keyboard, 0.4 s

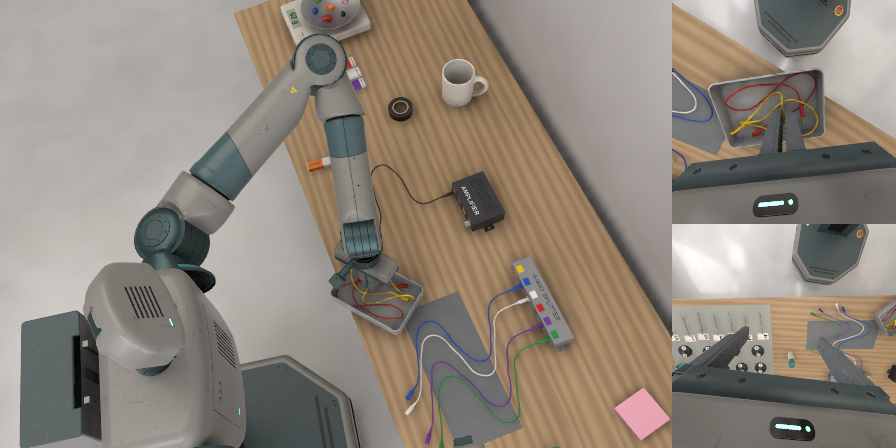R 74 1217 79, 0 100 0, -18 0 98, 128. L -97 1485 553, 0 100 0, -85 0 53, 6. Camera 1512, -11 90 43, 99 12 0

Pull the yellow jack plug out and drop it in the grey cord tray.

L> d1 x6
